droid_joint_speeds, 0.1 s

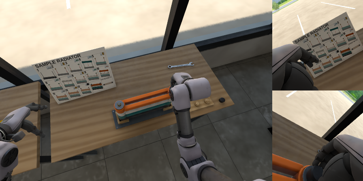R joints 6 1 125 -8 -94 12, 461 -301 260, 1 0 -100, 97 -26 1, 30, tips 15 22 124, 22 66 125, 5 67 125, -12 43 56, -28 40 51. L joints 6 36 136 38 -93 33, 450 311 336, 0 -20 -98, -100 0 0, 96, tips 15 12 123, 26 -105 124, 5 -106 125, -16 -106 122, -40 -102 103. Torso joints 602. Base. Head -17 64. Camera 219 -18 874, 42 -13 -90, -30 -96 0

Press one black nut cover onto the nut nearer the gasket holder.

[0.00, 0.00, 0.00, 0.00, 0.00, 0.00, 0.60, 0.000, -0.031, 0.002, 0.005, 0.043, -0.002, 0.000, 0.047, 0.004, 0.000, -0.010, 0.025, -0.002, -0.006, 0.020, 0.01, -0.01, 0.00, 0.00, -0.01, -0.01, 0.00, 0.000, 0.000, 0.000, 0.000, 0.000, 0.000, 0.000, 0.000, 0.000, 0.000, 0.000, 0.000, 0.000, 0.000, 0.000, 0.000, 0.000, 0.000, 0.00, 0.00, 0.00]
